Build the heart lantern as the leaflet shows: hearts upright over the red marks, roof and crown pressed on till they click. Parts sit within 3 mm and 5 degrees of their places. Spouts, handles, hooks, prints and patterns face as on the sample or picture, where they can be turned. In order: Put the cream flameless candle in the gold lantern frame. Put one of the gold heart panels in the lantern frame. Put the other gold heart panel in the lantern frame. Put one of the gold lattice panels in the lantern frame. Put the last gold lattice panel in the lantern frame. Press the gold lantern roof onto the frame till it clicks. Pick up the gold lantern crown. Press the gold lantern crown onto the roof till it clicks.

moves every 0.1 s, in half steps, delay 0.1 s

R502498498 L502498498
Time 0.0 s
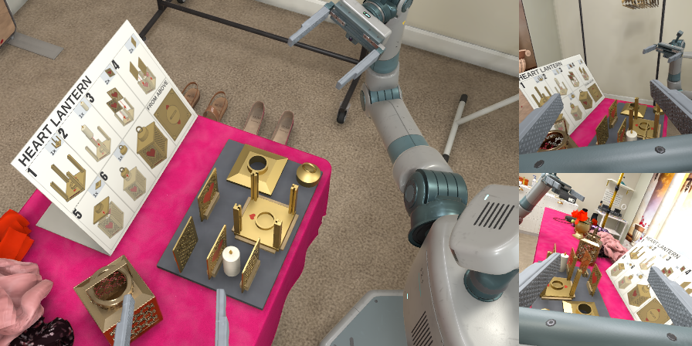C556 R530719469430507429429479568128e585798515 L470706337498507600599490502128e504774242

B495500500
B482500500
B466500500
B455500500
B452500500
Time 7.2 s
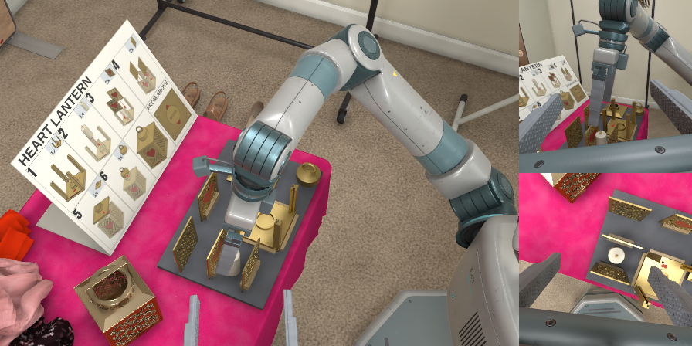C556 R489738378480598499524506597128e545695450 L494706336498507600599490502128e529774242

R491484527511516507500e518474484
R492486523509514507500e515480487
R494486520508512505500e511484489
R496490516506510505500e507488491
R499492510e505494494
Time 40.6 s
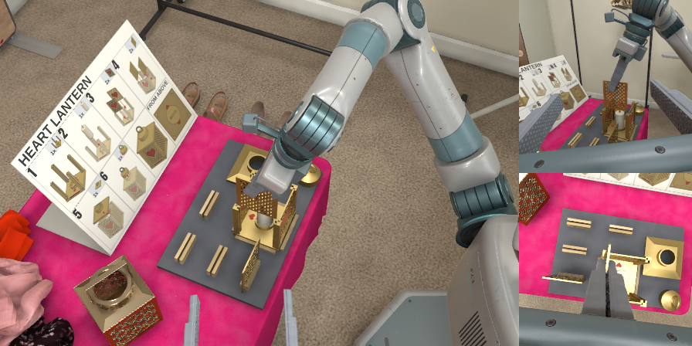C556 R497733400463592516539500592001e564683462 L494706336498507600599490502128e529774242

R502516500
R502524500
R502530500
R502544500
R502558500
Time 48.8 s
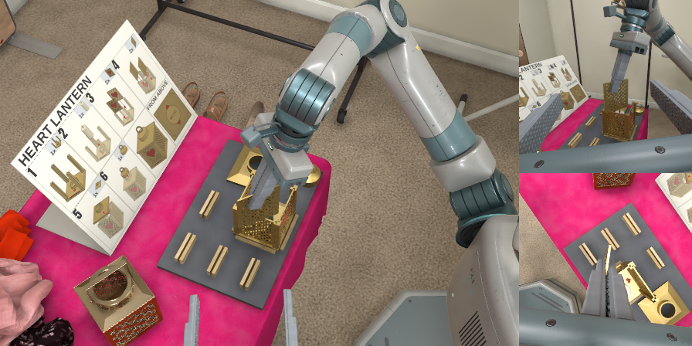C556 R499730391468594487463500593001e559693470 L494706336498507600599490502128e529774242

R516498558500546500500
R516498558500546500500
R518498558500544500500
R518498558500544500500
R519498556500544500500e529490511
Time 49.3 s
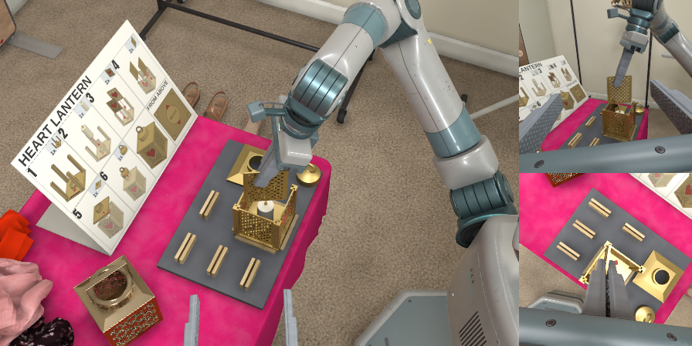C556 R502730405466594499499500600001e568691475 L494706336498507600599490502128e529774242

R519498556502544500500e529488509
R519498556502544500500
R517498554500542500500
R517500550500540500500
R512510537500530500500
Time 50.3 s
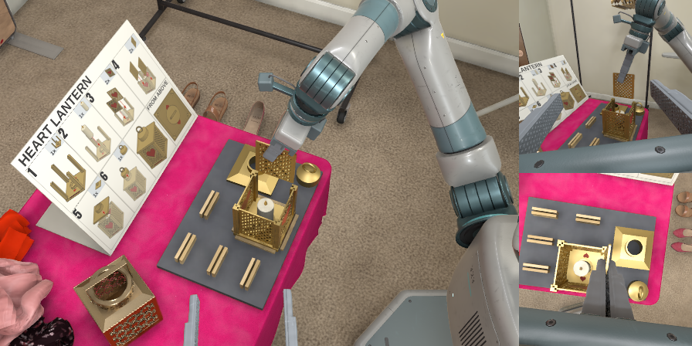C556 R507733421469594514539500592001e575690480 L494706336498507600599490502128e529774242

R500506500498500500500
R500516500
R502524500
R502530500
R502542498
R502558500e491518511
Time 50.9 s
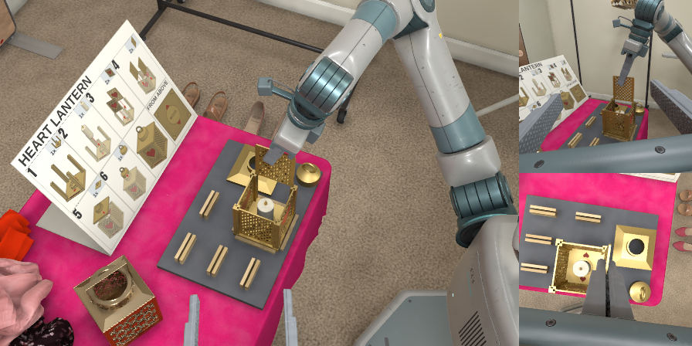C556 R507738420469594513539500592001e574692481 L494706336498507600599490502128e529774242

R502578500e488522515
R502590498
R502588498
R504576498
R504556498
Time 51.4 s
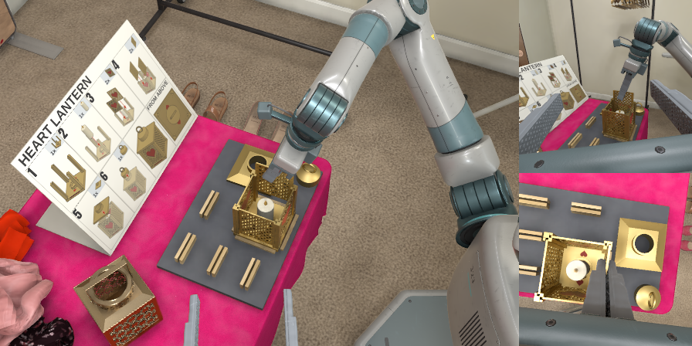C556 R507753420468594513539500592001e571696484 L494706337498507600599490502128e529774242

R502538500
R502520500
hold
hold
hold
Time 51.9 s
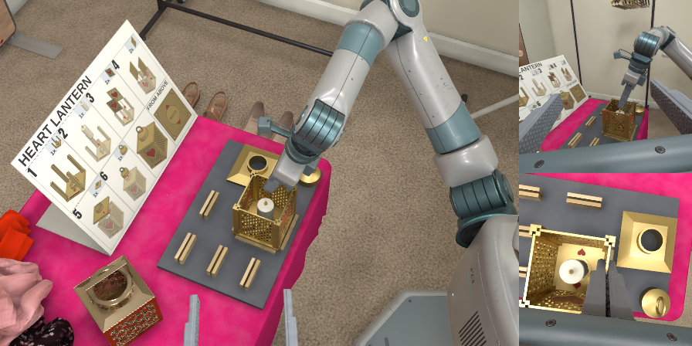C556 R507762420468594513539500592001e569700486 L494706336498507600599490502128e529774242

R502498498500500500518
hold
hold
hold
R500484500
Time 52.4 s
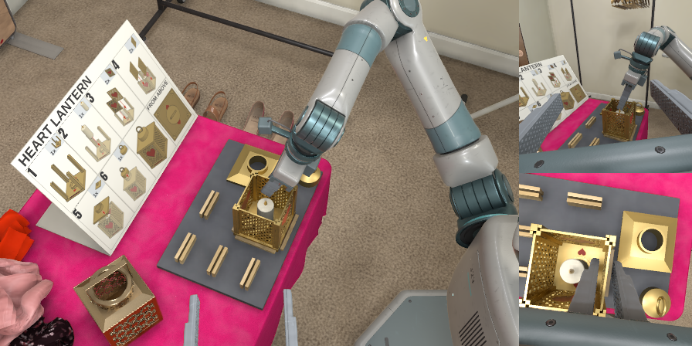C556 R507762420469594513539500592019e569700486 L494706336498507600599490502128e529774242

R500460500
R502430500e513476487
R502406500e518466482
R496408520500494500540e520480496
R485434553500486500540e522510524
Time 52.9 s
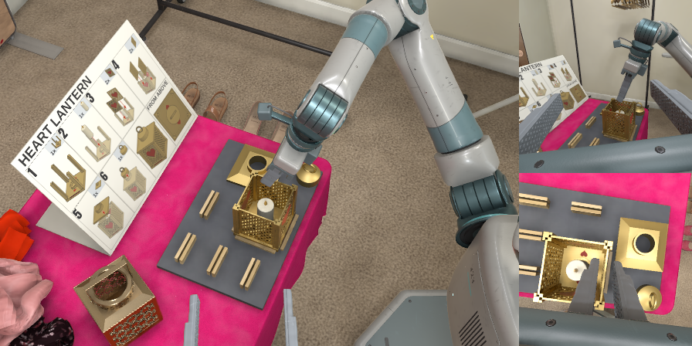C556 R506748421468594513539500592019e573695484 L495706336498507600599490502128e529774242

R475466586500476498540e523540551
R470486606500470498540e524558563
R470506602500470498540e520562560
R475526586500474500540
R484552561500482500522
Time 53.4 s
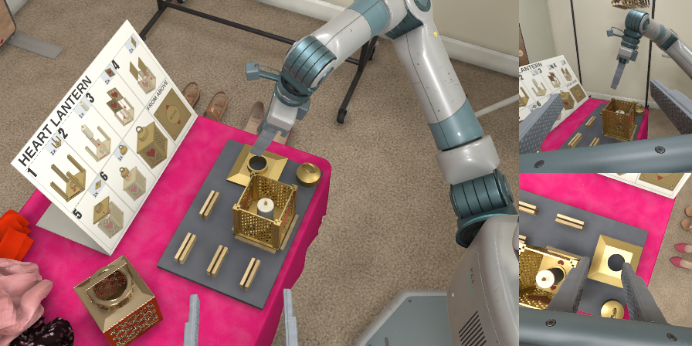C556 R500745440468595506520501598059e578706496 L494706337498507600599490502128e529774242

R491576533
R497588512
R502594500
R502582498e496532516
R502566498
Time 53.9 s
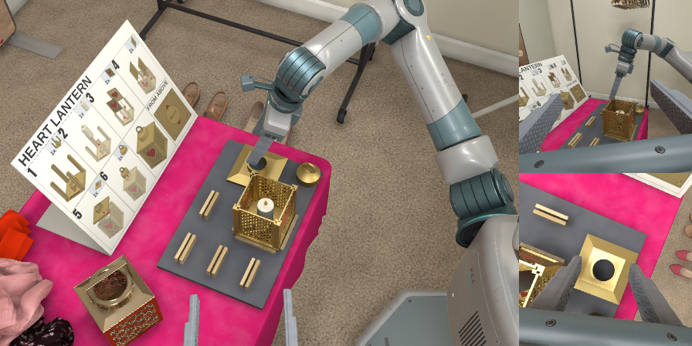C556 R499762445468595505516500599069e578715502 L494706337498507600599490502128e529774242

R502542498
hold
R502506498
hold
hold
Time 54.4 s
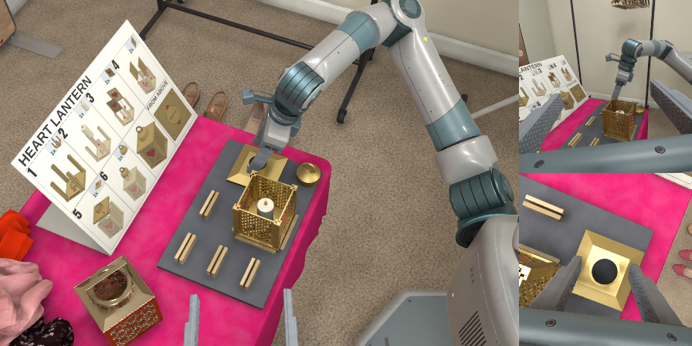C556 R499769445468595505516500599069e578718503 L494706337498507600599490502128e529774242

hold
R502514500
R502530500
R502540500
R502534500
R502520498
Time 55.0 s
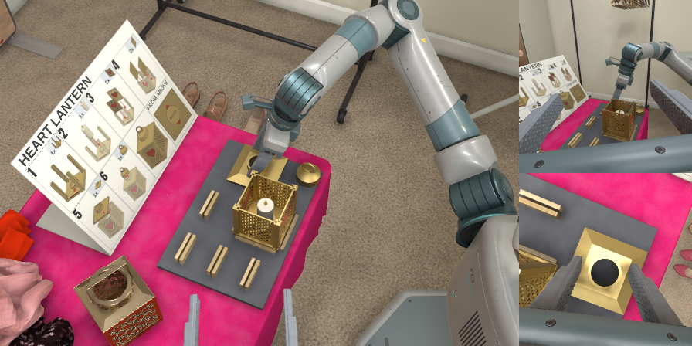C556 R499774445468595505516500599069e578720504 L494706337498507600599490502128e529774242

R502508498
hold
hold
hold
R502498500502500500460
R502498500502500500460
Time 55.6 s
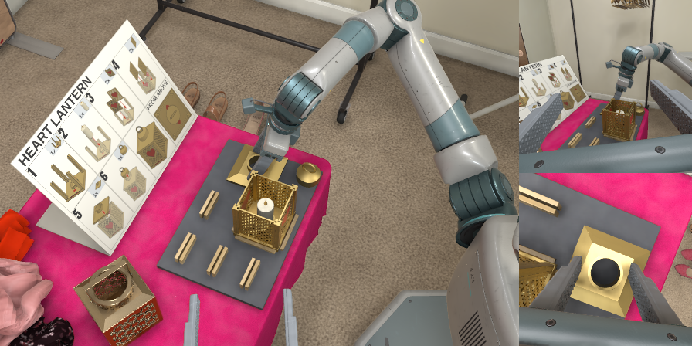C556 R499777445468595505516500599069e577722505 L494706337498507600599490502128e529774242

R502498500500500500460
R500498498500500500490
R500494498500500502490
R500476498500500500490
R502450500e503476490
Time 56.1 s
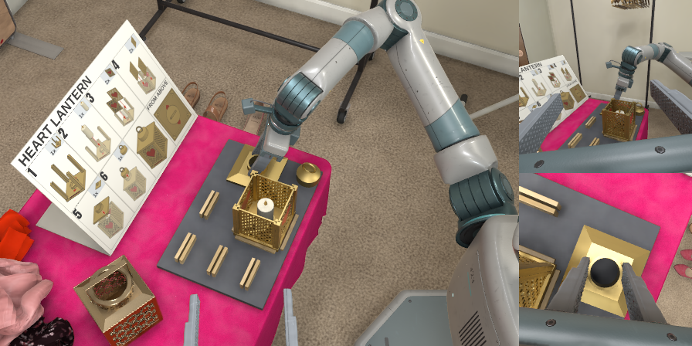C556 R499777445468594505516500599046e577722504 L494706337498507600599490502128e529774242

R502420500500500500500e504462484
R502396498e504454478
R502382498e503450474
R502380496
R504386482
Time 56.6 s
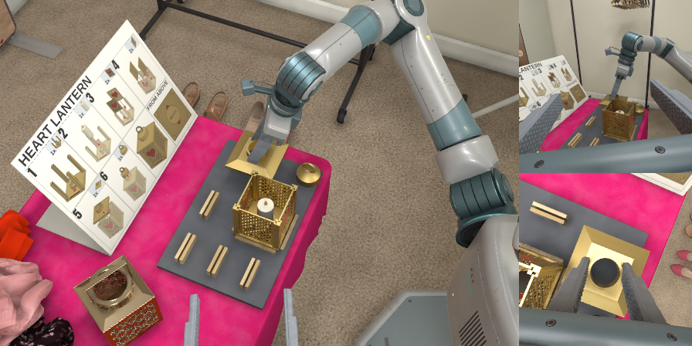C556 R499757445468595505516500599046e579712500 L494706337498507600599490502128e529774242

R506400464
R511432431
R513466405e471446443
R515488387500502500500e468446439
R516496381e464448434
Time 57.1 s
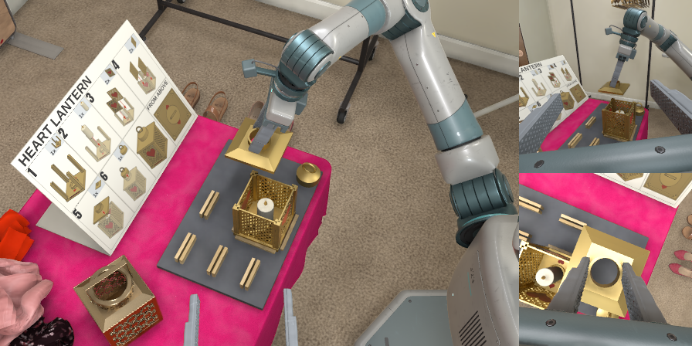C556 R500742435468594505516500599046e576703492 L494706337498507600599490502128e529774242

R515500385e462454434
R514504395e464462436
R512514423
R509522453
R504518478
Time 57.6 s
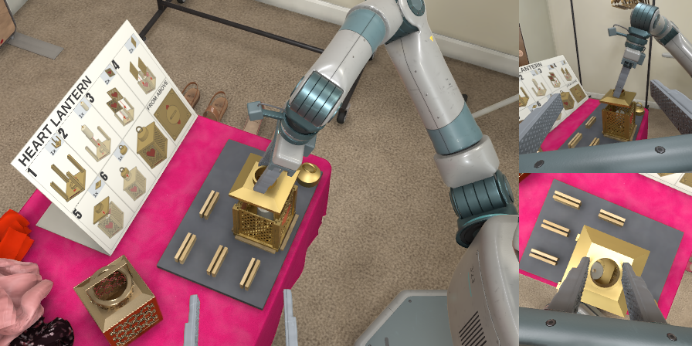C556 R503743412468595506517500599046e569693479 L494706336498507600599490502128e529774242

hold
hold
hold
R502500500
R502504502
R502508502
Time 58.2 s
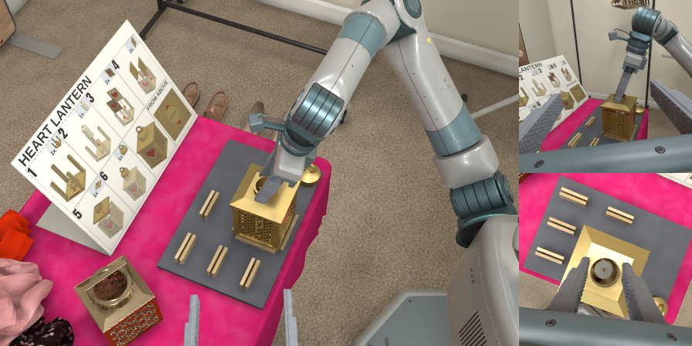C556 R503745409468595505517500599046e568693478 L494706336498507600599490502128e529774242

R502510500
R502512500
R504512500
R504512500
R502512500
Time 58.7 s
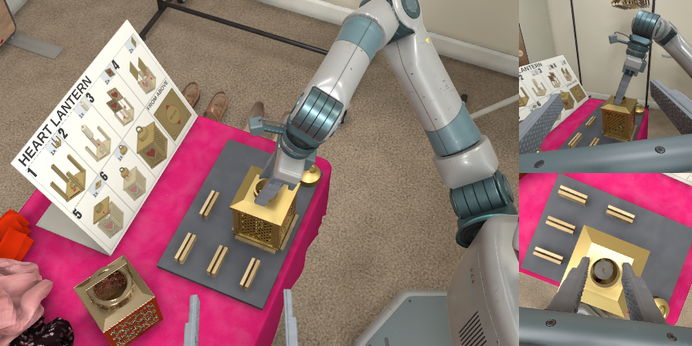C556 R503748409468595505517500599046e567694479 L494706336498507600599490502128e529774242

R502512500
R502512500
R502516500
R502520500
R502526500
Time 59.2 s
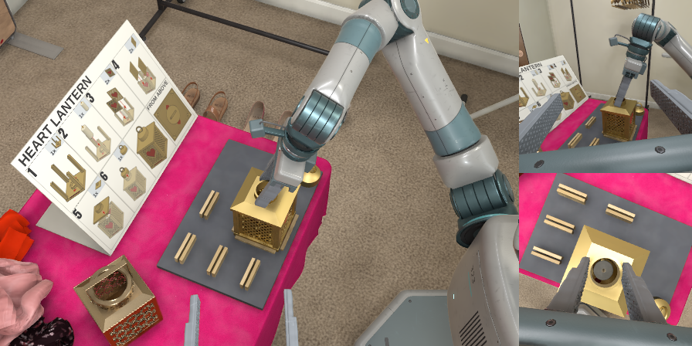C556 R503749409467594506517500599046e567695479 L495706336498507600599490502128e529774242

R502530500
R500536500
R500540500
R502542500
R500500500500500500500
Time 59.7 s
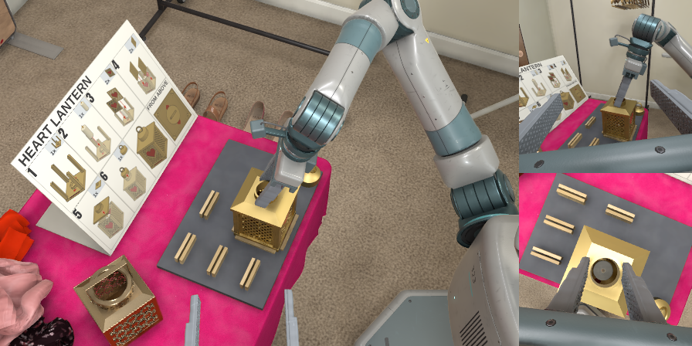C556 R503749409467594506517500599046e566695479 L495706336498507600599490502128e529774242

hold
hold
L504496500
hold
hold
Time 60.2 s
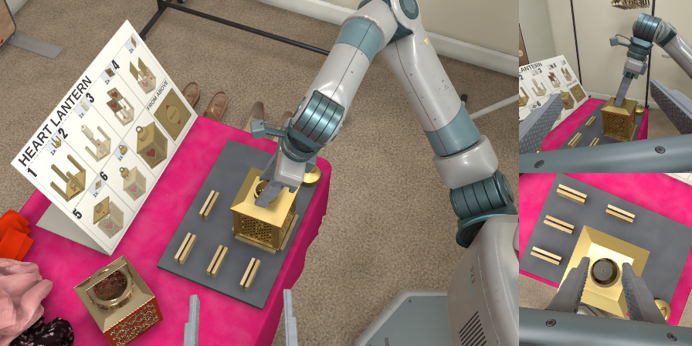C556 R503749409467594506516500599046e567695479 L494706336498507600599490502128e529774242

R502500500498502498510
R502500498498502498508
hold
R502500498500500500500
R502490498500500500512
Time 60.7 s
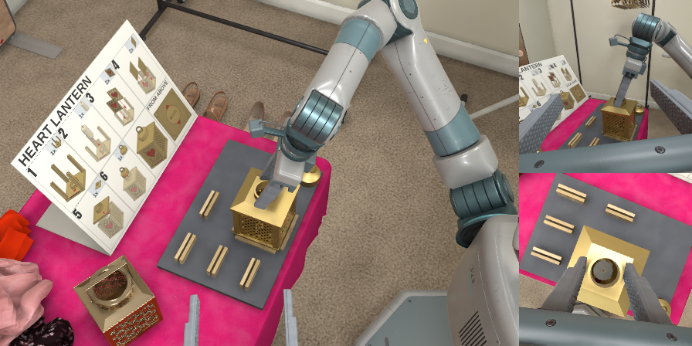C556 R503749409468594505517500598054e566695479 L494706337498507600599490502128e529774242

R502466498
R509446509500500500461
R529442533
R550454559500498500500
R566474581e562522566
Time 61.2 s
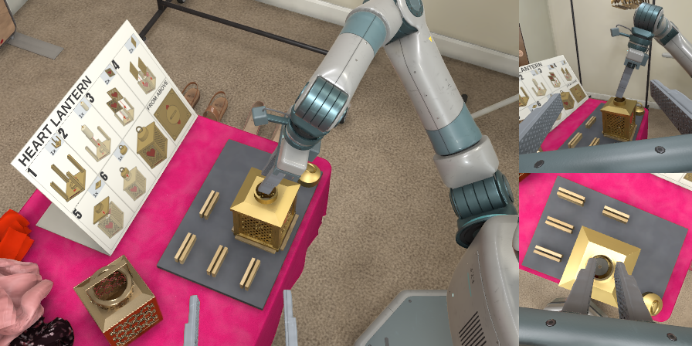C556 R506741412468595506517500599027e569693479 L494706336498507600599490502128e529774242

R575488592500498498500e569534575
R579498594500498496500e569542577
R579502594e567552575
R576510590500498496500e563558571
R567528577
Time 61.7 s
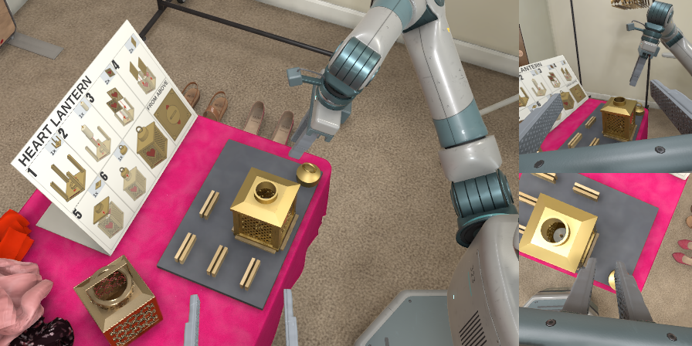C556 R523740434469595504515500599027e587704499 L495706337498507600599490502128e529774242

R543558548
R520584522
R505596507
R502590500e494538520
R502572500e497528514
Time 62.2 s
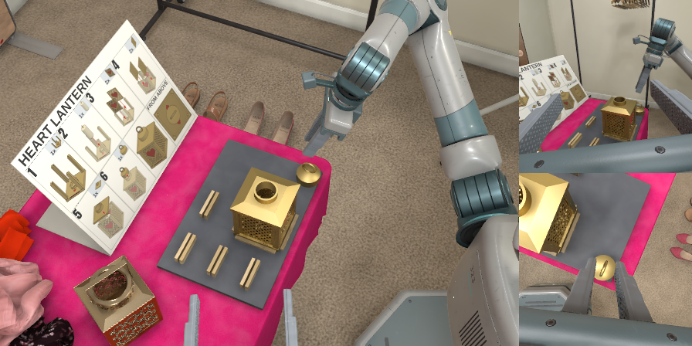C556 R528754440470595505515500599027e590714506 L494706337498507600599490502128e529774242

R504550498
R502528498
hold
hold
hold
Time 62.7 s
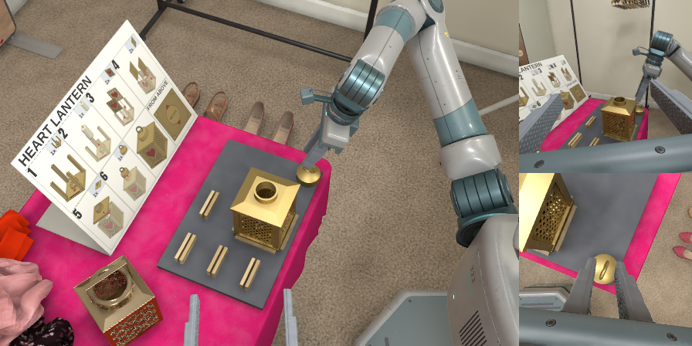C556 R528763440470595505515500599027e590718508 L494706337498507600599490502128e529774242

R502498500500508500500
R502500500500518500500
R502502500500530500500
R502508500500534500500
R502526502500532500500
R504544502500526500500
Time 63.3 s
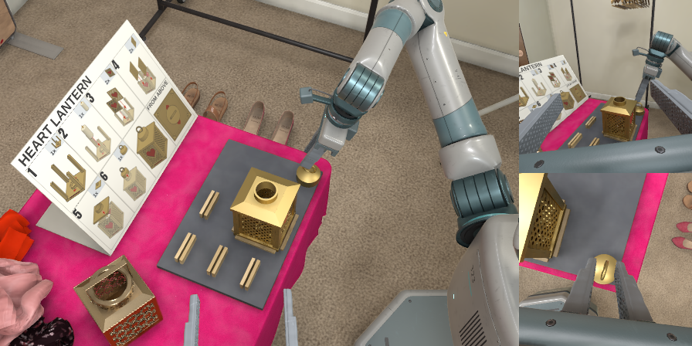C556 R528764440471595510531500595027e588716506 L494706337498507600599490502128e529774242

R504554500500516500500e488508499
R502550500500508500500
R502532498
hold
hold
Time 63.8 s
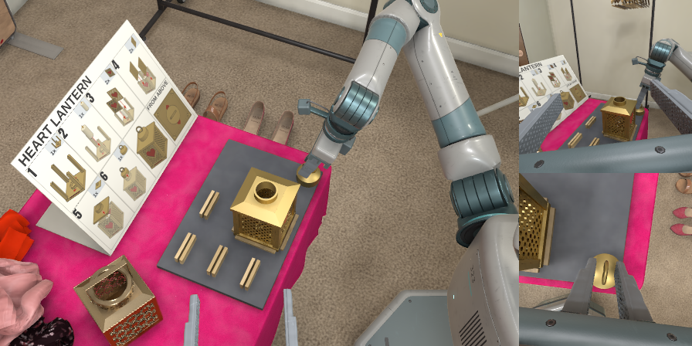C556 R528774440472595512541500591027e587718507 L494706337498507600599490502128e529774242

hold
R502498500500500500473
hold
hold
hold
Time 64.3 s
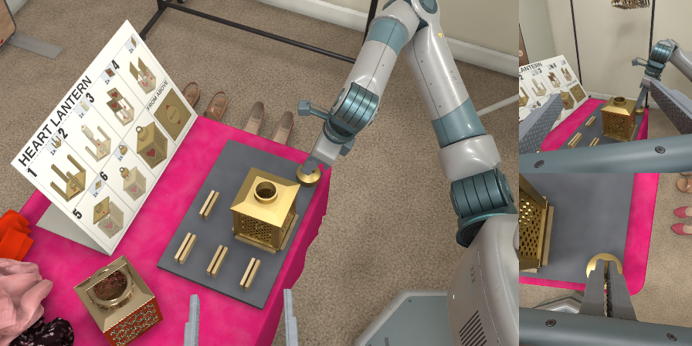C556 R529774440472595512541500591005e587718507 L494706337498507600599490502128e529774242

R500494498
R500474498500496500500
R500446498500490500500
R502414496500478498500
R502390496500466498500e517472492
R503376494500458498500e515468487
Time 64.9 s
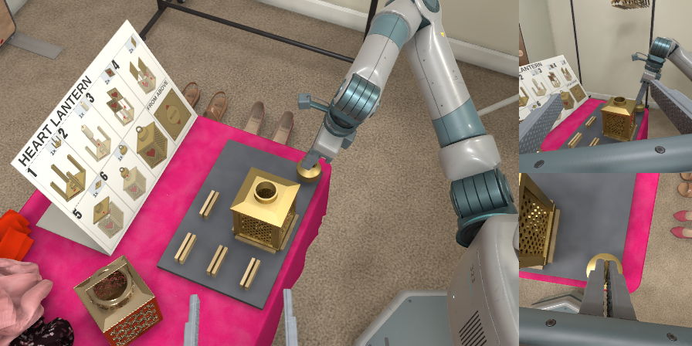C556 R528765440472596510533500594005e589715506 L494706337498507600599490502128e529774242

R501370494500454498500e512466485
R501374492500454496500e502466482
R497386490500454496500e494466477
R490414481500454496500e484470476
R483442470500454498500
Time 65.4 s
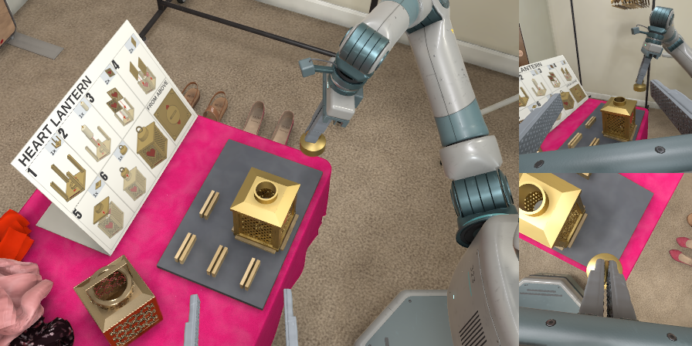C556 R528740439473596501503500600005e590709503 L494706337498507600599490502128e529774242

R474470459500454498500
R468486455500454498500
R467496451500454496500
R467500451500454496500
R467500451502456498500
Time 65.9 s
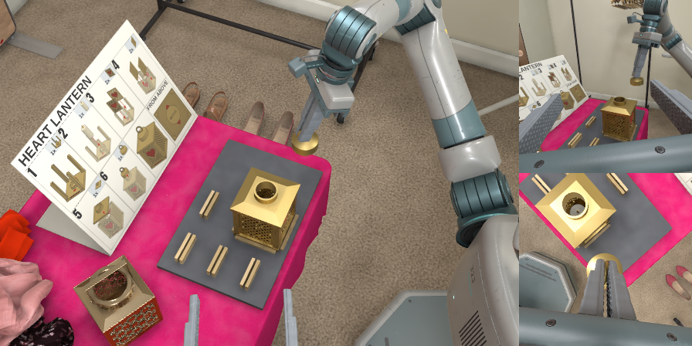C556 R522733431477597492468500595005e583705498 L494706337498507600599490502128e529774242

R465498450502456498500e455488467
R467498451502454498500
R467498451502454498500
R466498453500454498500
R466498453500454498500
